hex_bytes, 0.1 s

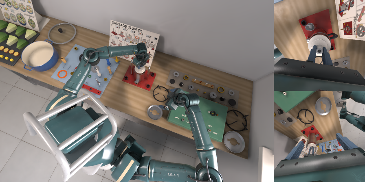R 189 755 241, -27 91 32, -61 10 -79, 110. L 40 889 540, 0 100 0, 78 0 62, 20. Base. Camera 1081, 2 93 36, 100 -2 0

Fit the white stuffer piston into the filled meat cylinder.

80080080080080080000080180D840800800800FFB800800800
